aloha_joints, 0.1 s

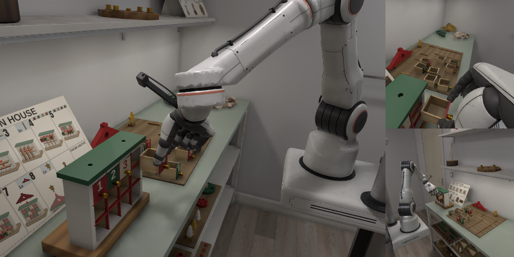R joints -55 23 98 -70 102 134, 502 311 1067, 41 -1 -91, -1 -100 1, 25, tips 21 34 176, 21 98 178, 9 64 89, -14 61 79, -31 59 72. Torso joints 568. Base. Camera 232 948 1427, 27 -88 -38, -94 -32 7
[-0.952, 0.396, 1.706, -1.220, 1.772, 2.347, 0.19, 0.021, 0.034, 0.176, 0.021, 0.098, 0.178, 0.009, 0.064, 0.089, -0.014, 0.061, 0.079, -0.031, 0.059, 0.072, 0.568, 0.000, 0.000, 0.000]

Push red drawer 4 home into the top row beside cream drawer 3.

[-0.948, 0.414, 1.674, -1.220, 1.771, 2.337, 0.07, 0.022, 0.048, 0.173, 0.024, 0.084, 0.175, 0.009, 0.064, 0.089, -0.014, 0.061, 0.079, -0.030, 0.059, 0.072, 0.568, 0.000, 0.000, 0.000]
